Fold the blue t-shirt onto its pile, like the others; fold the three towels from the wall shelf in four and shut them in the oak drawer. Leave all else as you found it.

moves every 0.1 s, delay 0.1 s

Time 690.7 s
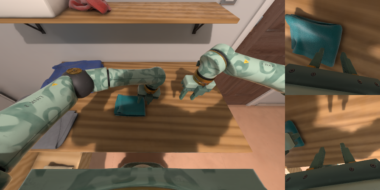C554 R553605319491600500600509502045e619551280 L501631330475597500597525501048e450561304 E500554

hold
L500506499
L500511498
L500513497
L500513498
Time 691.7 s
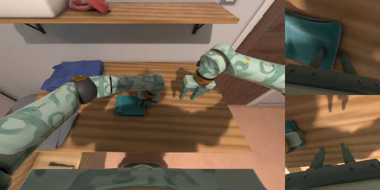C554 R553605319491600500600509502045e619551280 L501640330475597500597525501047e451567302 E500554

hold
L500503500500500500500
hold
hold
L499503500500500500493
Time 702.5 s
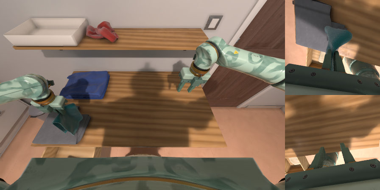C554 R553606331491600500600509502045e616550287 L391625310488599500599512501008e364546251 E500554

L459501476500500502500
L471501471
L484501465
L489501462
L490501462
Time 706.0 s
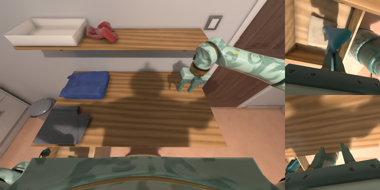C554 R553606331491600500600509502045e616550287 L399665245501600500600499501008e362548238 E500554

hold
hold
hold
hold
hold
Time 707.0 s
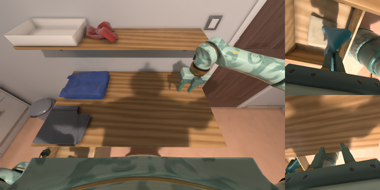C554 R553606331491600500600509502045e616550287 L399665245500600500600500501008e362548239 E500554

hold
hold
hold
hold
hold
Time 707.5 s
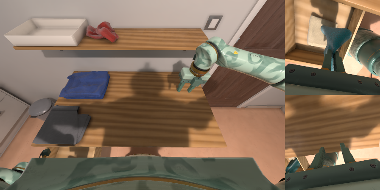C554 R553606331491600500600509502045e616550287 L399665245500600500600500501008e362548239 E500554

hold
hold
hold
hold
hold
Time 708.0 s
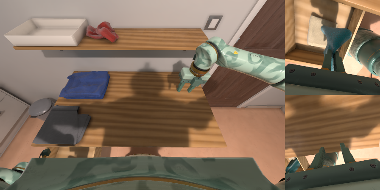C554 R553606331491600500600509502045e616550287 L399665245500600500600500501008e362548239 E500554

hold
hold
hold
hold
hold
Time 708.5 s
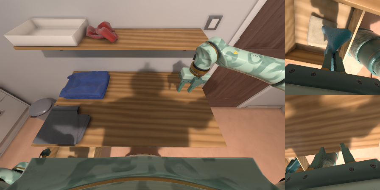C554 R553606331491600500600509502045e616550287 L399665245500600500600500501008e362548239 E500554

hold
hold
hold
hold
hold
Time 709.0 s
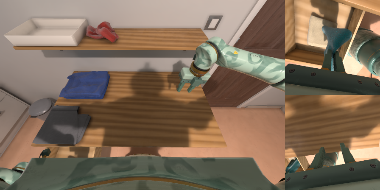C554 R553606331491600500600509502045e616550287 L399665245500600500600500501008e362548239 E500554

hold
hold
hold
hold
hold
hold
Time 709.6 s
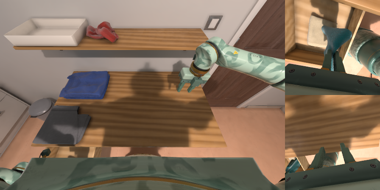C554 R553606331491600500600509502045e616550287 L399665245500600500600500501008e362548239 E500554

hold
hold
L504511500500500498500e502510505
L506522499500500497500e504519511
L496522499500500497500e503515506
L484517500e501506500
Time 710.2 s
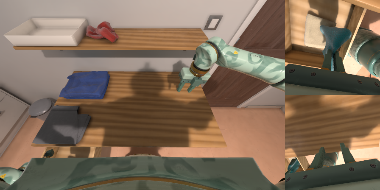C554 R553606331491600500600509502045e616550287 L400671244503600500600497501008e363552241 E500554

L478515499500500498500e501504499
L478515499500499498500
L480516500500500498500
L482516500
L483515499500500499500
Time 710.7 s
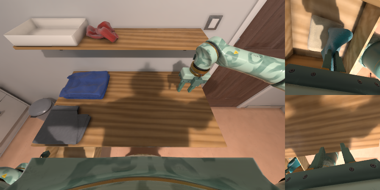C554 R553606331491600500600509502045e616550287 L389680244506600499600494501008e364555242 E500554

L483515499
L483515499500500499500
L483516500500500498500
L483516500
L485516499500500499500
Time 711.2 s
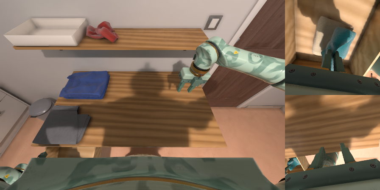C554 R553606331491600500600509502045e616550287 L380689244509600499600491501008e366561244 E500554

L485515499
L485515500501500499500
L485516500
L485516499500500499500
L487514500
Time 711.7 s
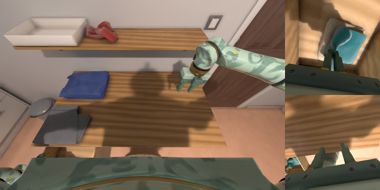C554 R553606331491600500600509502045e616550287 L371698244510599500599490501008e369570243 E500554

L488513500500500499500
L488513500
L489512500500500499500
L493507500
hold
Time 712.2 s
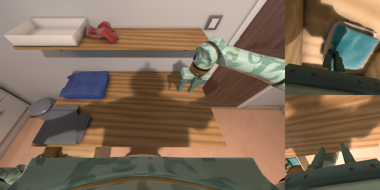C554 R553606331491600500600509502045e616550287 L365705244513599499599487501008e374579243 E500554

L500500500
hold
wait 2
L496501499500500501500
L493501499500500502514
L492501500500500503500
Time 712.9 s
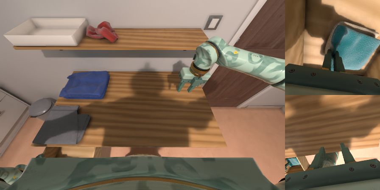C554 R553606331491600500600509502045e616550287 L364705244511599499599489501010e375580243 E500554

L491500500500500503512
L488499500500500504500
L486497499500500505500
L490489500500500504500
L496481501500500503500
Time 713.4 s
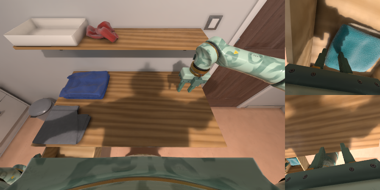C554 R553606331491600500600509502045e616550287 L358704244504600499600496501033e375580243 E500554

L499476501500500503500
L501476502500500502500
L508476505500500502500
L516476507500500502503
L519476508500500502500
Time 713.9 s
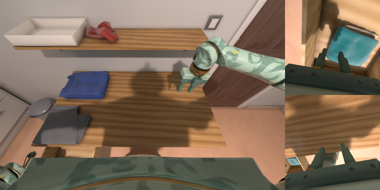C554 R553606331491600500600509502045e616550287 L360691246499600500600501501033e368566245 E500554

L520476508500500503500
L519476508500500503500e494477501
L519476508500500502500e494480493
L520476507500500502500e494481487
L520476508500500502503e495485484
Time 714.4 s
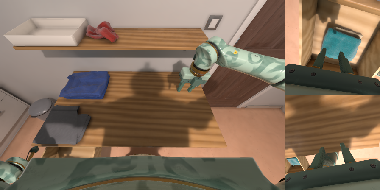C554 R553606331491600500600509502045e616550287 L370678250494600500600506501036e364553246 E500554

L520476508499500502500e496487481
L518478508499500502500e497489483
L511486505
hold
hold
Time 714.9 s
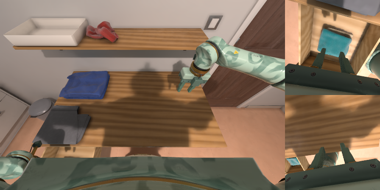C554 R553606331491600500600509502045e616550287 L379668254491600499600509501039e362546238 E500554

hold
hold
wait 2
L491512496500500498500
L483525492501500494503
L480530491501500493500e504519510
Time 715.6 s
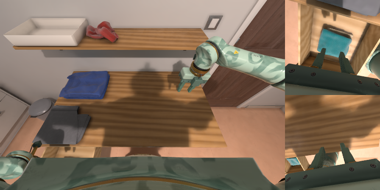C554 R553606331491600500600509502045e616550287 L377670253492600499600508502039e362547239 E500554

L480530491500500493500e505521509
L481529489500500493500
L481529492501500493500
L479528492500500493500
L480528493500500494500
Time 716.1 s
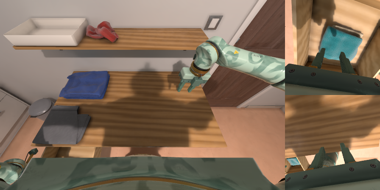C554 R553606331491600500600509502045e616550287 L366687248506600500600494502042e366560247 E500554

L487525496500500496500e516533503
L493522497e513528495
L495521497
L497520498
L498512499
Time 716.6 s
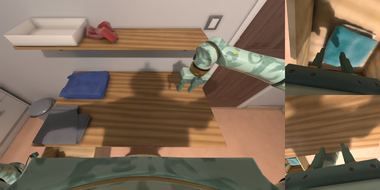C554 R553606331491600500600509502045e616550287 L360701245513599499599487501042e375577250 E500554

hold
hold
hold
L499503500500500506500
L498507500500500512500
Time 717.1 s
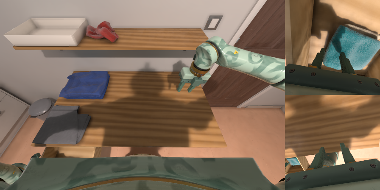C554 R553606331491600500600509502045e616550287 L359704245512599500599488502042e377581249 E500554

L498508500500500515500
L497508499500500514500
L497510499500500509500
L499513500
L500509501
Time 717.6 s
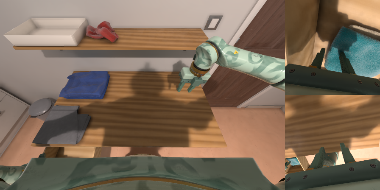C554 R553606331491600500600509502045e616550287 L358708245491600499600509502042e377583244 E500554

hold
hold
hold
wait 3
L501501500500500494500
L501500500500500489494
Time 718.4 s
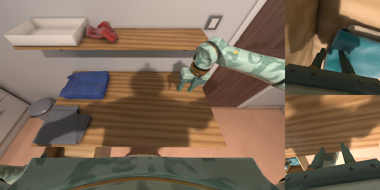C554 R553606331491600500600509502045e616550287 L358710245492600499600508502042e379585245 E500554

L501499502500500491500
L503499501500500494494
L503499500500500495500
L503500500500500495492
L504500501501500495500e502504494
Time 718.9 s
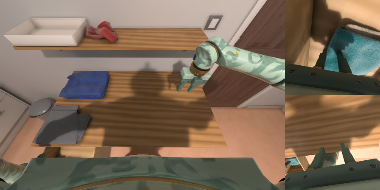C554 R553606331491600500600509502045e616550287 L359710245506600499600494501022e382588248 E500554

L503500500500500495495e502503493
L502499499500500496500e503505495
L503500499500500496494e505506496
L503500500500500495500e506507495
L503500500500500495494
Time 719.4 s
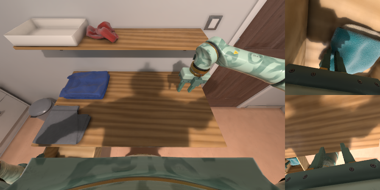C554 R553606331491600500600509502045e616550287 L361710245515599500599485501012e384590246 E500554

L502499499500500497494
L502499500
L501499500
hold
L500500500500500500490
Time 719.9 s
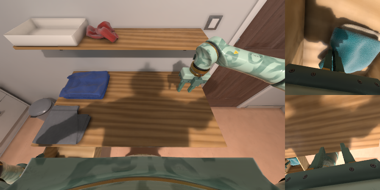C554 R553606331491600500600509502045e616550287 L362710245518598500598482501005e385591245 E500554

hold
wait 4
L501500499
hold
hold
hold
